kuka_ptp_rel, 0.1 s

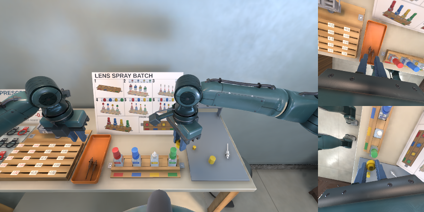R joints 81 29 -85 110 84 -93 -37, 393 -69 965, -2 0 -100, 89 46 -2, 24. L joints 46 57 -42 118 68 -104 -132, 417 279 963, 11 1 -99, 2 -100 -1, 20. Torso joints 425. Base. Head 0 40. Camera 114 0 1362, 76 0 -64, 0 -100 0

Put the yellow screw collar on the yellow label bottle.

R: PTP_REL {A1 0.24, A2 -3.30, A3 -0.34, A4 -2.51, A5 -0.01, A6 0.07, A7 -10.56}
R: GRIP(15.5)
